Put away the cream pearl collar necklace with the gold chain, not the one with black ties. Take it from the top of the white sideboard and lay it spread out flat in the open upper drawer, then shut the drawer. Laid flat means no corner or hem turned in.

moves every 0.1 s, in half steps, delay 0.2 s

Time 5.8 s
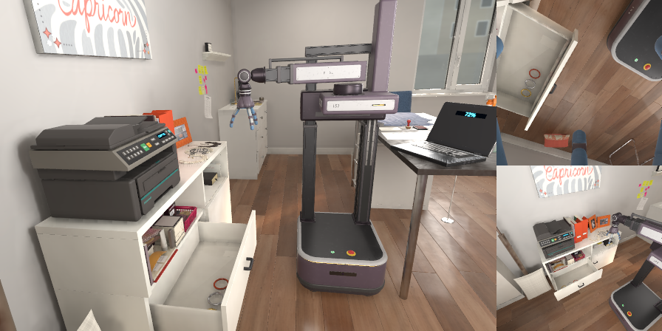C519 R496571627500600500598500483142t500418647i571541647m429541647e521509627

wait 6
R500500500
hold
hold
R498500500
R486500504500506500500t500506500i495497500m505497500
R470500507500514500500t500512500i490494500m510494500
R448500513500524500500i490494500m510494500
R432500516500532500500t500509499i491495499m509495499
R413500520500540500500t500506500i491495500m509495500
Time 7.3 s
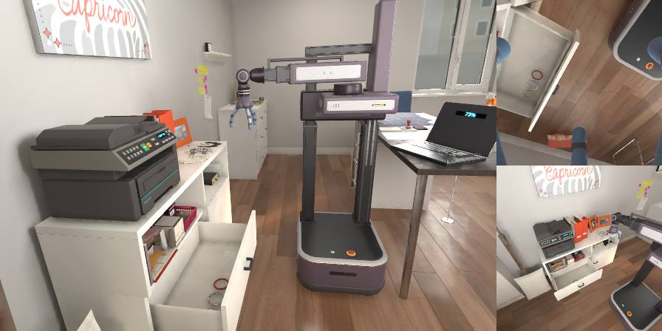C519 R494571628500600500598500479131t500427647i563537647m437537647e520509627

R403500522500546500500t500505500i490495500m510495500
R395500523500550500500t500506500i490494500m510494500
R393500525500552500500t500507500i490494500m510494500
R391500527500552500500t500508500i490494500m510494500
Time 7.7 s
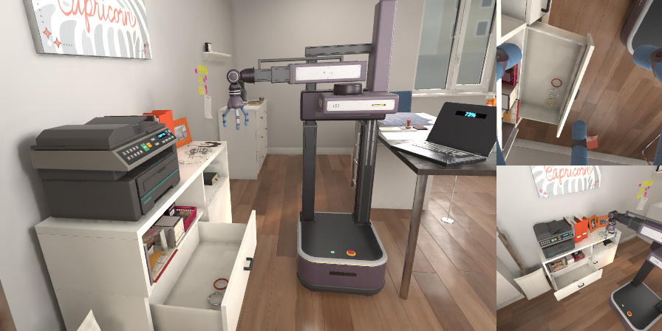C519 R481571631500600500591500459108t500435647i553531647m447531647e508509630

R391500527500550500500t500508500i490494500m510494500
R391500525500550500500t500508500i490494496m510494496
R391500525500550500500t500508500i490494492m510494492
R391500525500552502500t500509500i490494488m510494488
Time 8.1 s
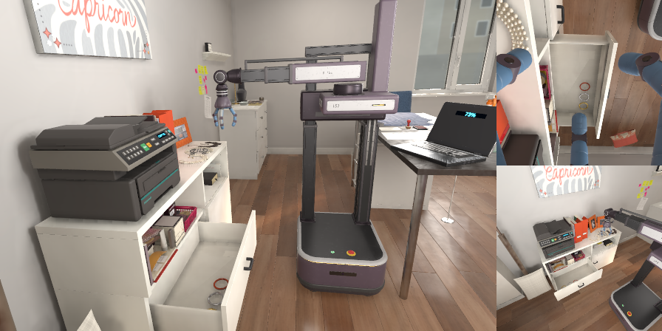C519 R465571635500600500577499436084t500444647i541524647m459524647e491509634

R391500525502552502500t500509498i490494489m510494489
R391500525502552500500t500511493i490495493m510495493
R391500525500550500500t500512489i491495497m509495497
R391500525500550500500t500513488i491495499m509495499
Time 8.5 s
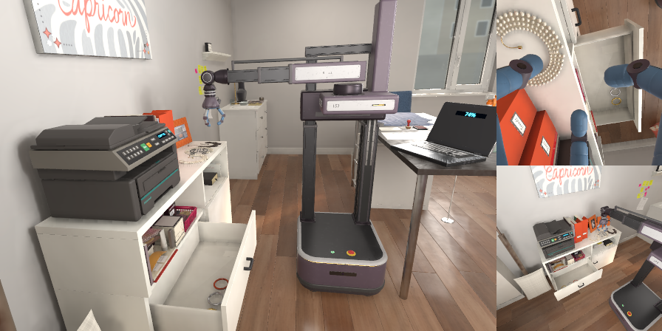C519 R450571639500600500559500419060t500454646i529517636m471517636e475509637

R393500525500550500500t500511492i495497500m505497500
R399500523500548500500t500508496i496497500m504497500
R407500522500544500500t500506499i497498500m503498500
R421500520500536502500t500505500
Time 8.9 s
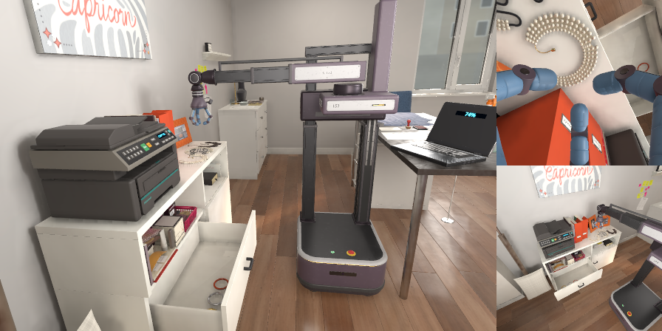C519 R432571643500600500532500405033t500471633i519511633m481511633e458509641

R438500516500528502500t500505500
R460500511500518502500t500506500
R480500505500510500500t500504499i496498498m504498498
R492500502t500502500i500501500m500501500
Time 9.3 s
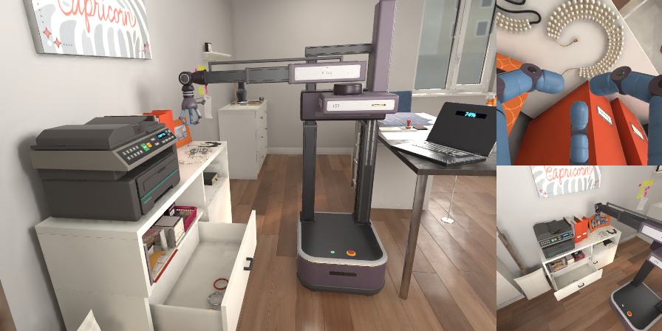C519 R419571646500600500514500401025t500477633i517509633m483509633e445509644

Rt500501500i501500500m499500500
Ri502501501m498501501
Rt500501500
hold
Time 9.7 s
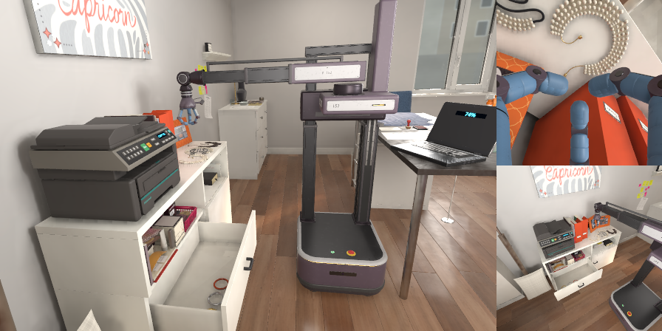C519 R418571647500600500511500401022t500480633i516509632m484509632e443509644

R500506500e500506498
R500518500e500518498
R500536500e500536498
R500552500e500550498
R500568500e500558498
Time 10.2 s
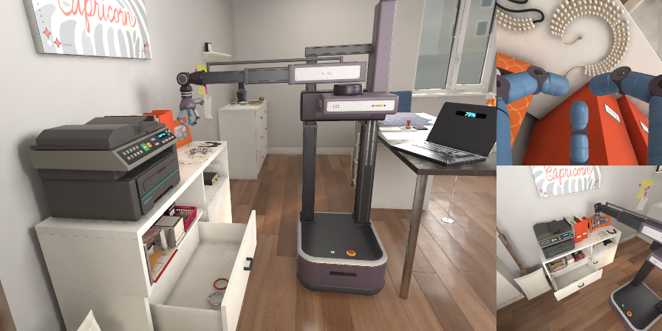C519 R418572647500600500511500401022t500481633i516509633m483509633e443510644

R500574500e500562500
R500576500e500564500
R500576500e500564500
R500578500e500564500
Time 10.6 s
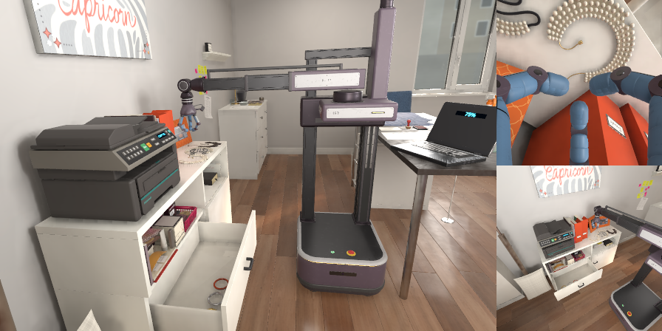C519 R418581647500600500511500401022t500481633i516509633m483509633e443518644

R500576500e502564498
R500576500e502564498
R500576500e502564498
R500576500e502564498
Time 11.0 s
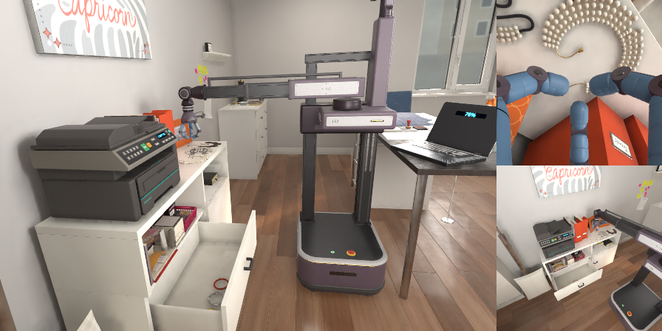C519 R418591647500600500511500401022t500481633i516509633m483509633e443528644

R500576500e502564498
R500570500e502564498
R500560500e502560500
R500542500e502542500
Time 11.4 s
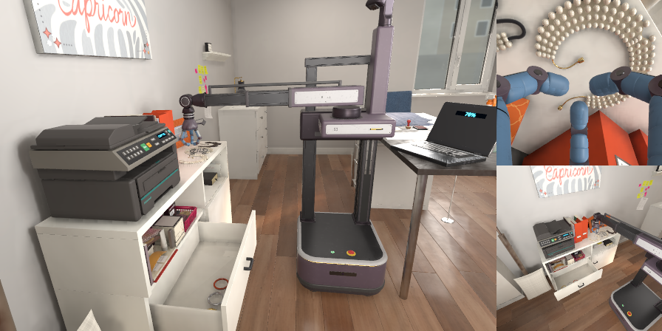C519 R418601647500600500511500401022t500481633i516509633m483509633e443538644

hold
hold
hold
hold
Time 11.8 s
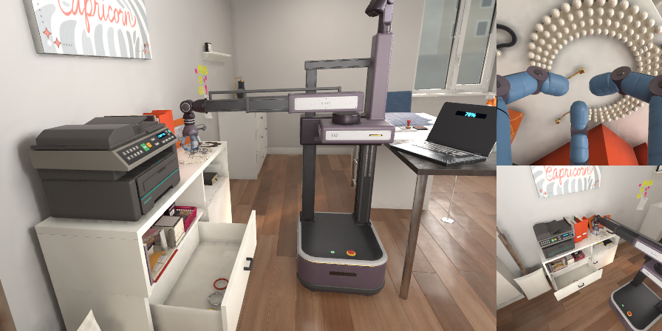C519 R418607647500600500511500401022t500481633i516509633m483509633e443546644

R500506500
R502518500e502518498
R500536500e502536498
R500552500e502550498
R500558500e500558498
R500552500e500552498
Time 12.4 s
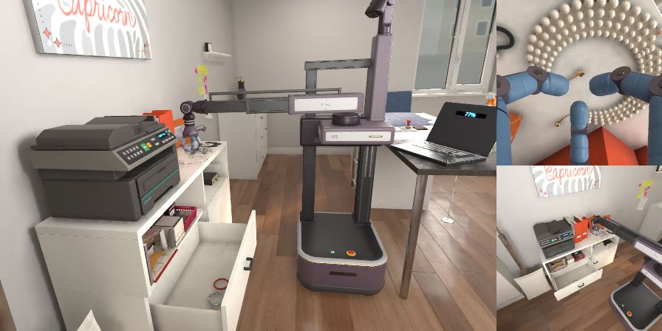C519 R418609647500600500511500401022t500481633i516509633m483509633e443548644

R500534500e502536498
hold
R500506500
hold
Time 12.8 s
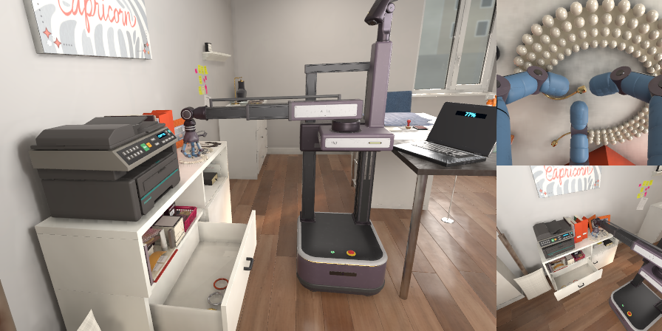C519 R418617647500600500511500401022t500481633i516509633m483509633e443556644

hold
hold
hold
hold
R500502498
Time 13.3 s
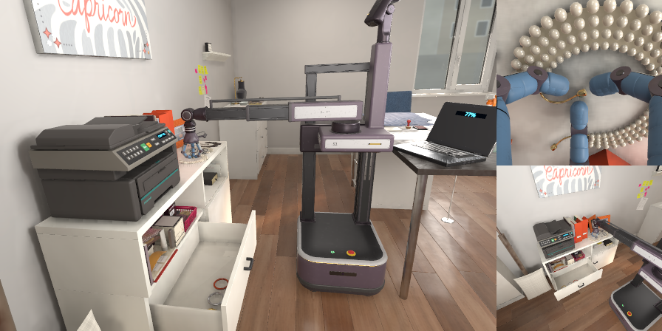C519 R418618647500600500511500401022t500481633i516509633m483509633e443557645

hold
hold
hold
hold
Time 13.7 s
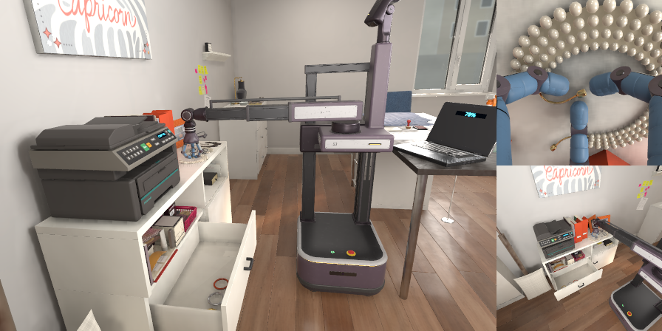C519 R418618647500600500511500401022t500481633i516509633m483509633e443557644

hold
R500502500
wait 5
R500502500
hold
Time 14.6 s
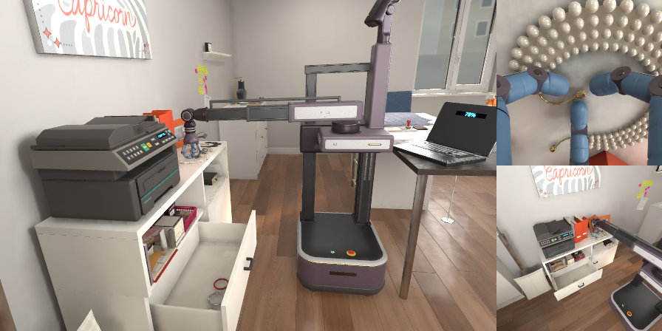C519 R418619647500600500511500401022t500481633i516509633m483509633e443557644

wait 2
Ri499500500m501500500
Rt500505500i496498500m504498500
hold
Ri496497500m504497500
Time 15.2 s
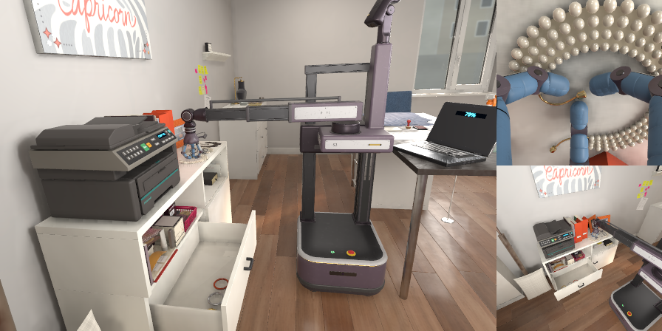C519 R418619647500600500511500401022t500481632i516509633m483509633e443558644

Rt500504501i496497500m504497500
Rt500504501i496497500m504497500
Ri495497500m505498500
Rt500505500i495498500m505498500
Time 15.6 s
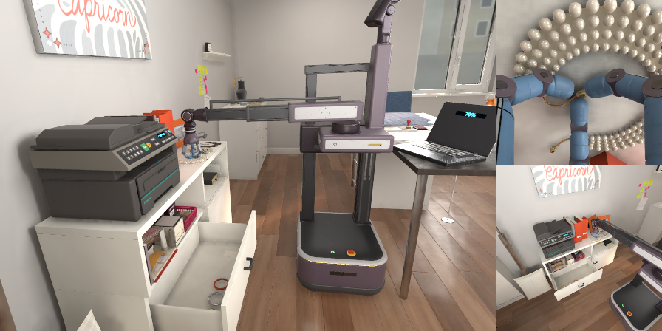C519 R418619647500600500511500401012t500486632i512507633m488507633e443558644

Rt500505500i500501500m500500499
Rt500501499i498499499m502499499
R500502500t500503497i494497496m506497496
Rt500503497i493496496m507496496
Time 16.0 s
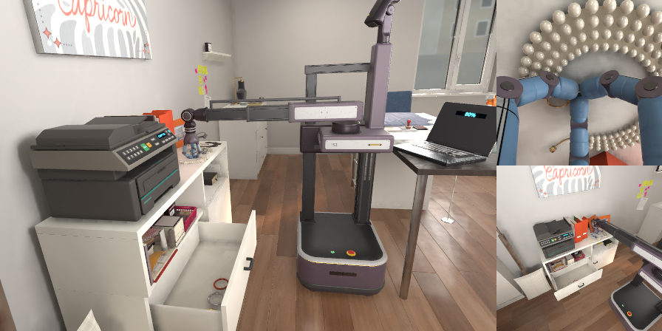C519 R418619647500600500511500401004t500491633i509505633m491505633e443558644

hold
Rt500504498m507496496
Rt500505497i493496495
Ri492496495m508495495
hold
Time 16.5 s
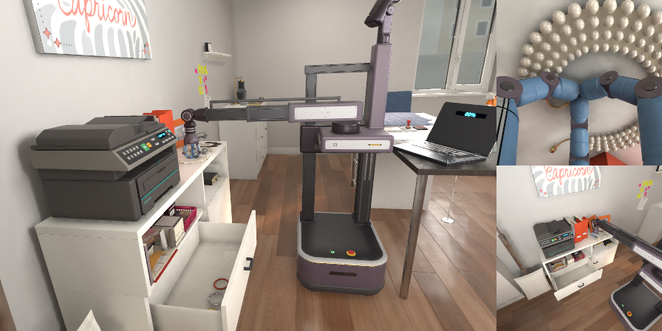C519 R418619647500600500511500401003t500491632i508504633m491505633e443558644

hold
R500500500
R500496500
R500490500e500490500
R500480500e500480500
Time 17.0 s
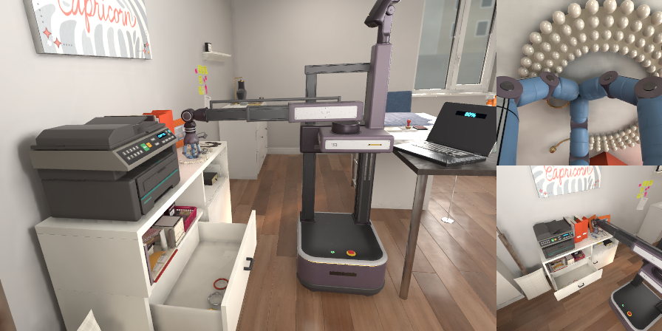C519 R418619647500600500511500401003t500491632i508504633m491505633e443558644

R500470500e500470500
R500460500e500462500
R500452500e500452500
R500444500e500446500
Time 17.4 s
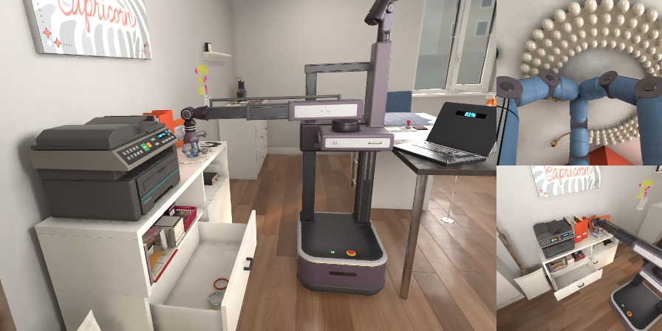C519 R418616647500600500511500401003t500491633i508504633m491505633e443555644

R500434500e500442500
R500426500e500438500
R500424500e500438500
R500424500e500436500
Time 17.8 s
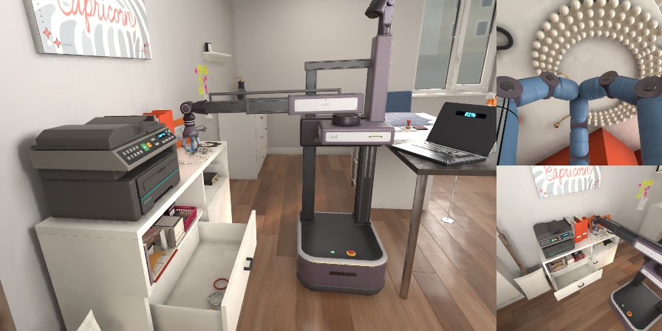C519 R418608647500600500511500401003t500491633i508504633m491505633e443548644

R500424500e500436500
R500422500e500436500
R500422500e500436500
R500424500e500436500
